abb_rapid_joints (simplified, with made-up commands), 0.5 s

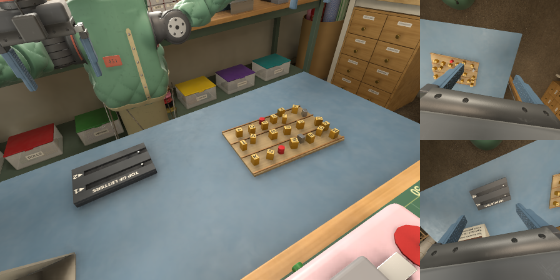R joints 98 36 -64 112 -72 115 -99, 634 -97 272, 0 0 -100, 0 100 0, 110. L joints 11 111 11 113 119 -101 27, 529 563 295, 0 -1 -100, -2 100 -1, 110. Torso joints 456. Camera 1119 37 442, -72 22 -66, 36 93 -8
T_ROB_R: MoveAbsJ [97.6,36.3,-64.2,111.7,-72.1,115.2,-99.2], v10, fine, tool0;
T_ROB_R: g_MoveTo 110.0;
T_ROB_L: MoveAbsJ [10.9,111.4,11.3,112.6,119.0,-100.8,26.8], v10, fine, tool0;
T_ROB_L: g_MoveTo 110.0;
Set_torso [455.7];

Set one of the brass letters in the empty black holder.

T_ROB_R: MoveAbsJ [97.6,36.3,-64.2,111.6,-72.0,115.2,-99.2], v10, fine, tool0;
T_ROB_L: MoveAbsJ [16.3,109.6,5.5,112.8,118.0,-100.6,27.7], v50, fine, tool0;
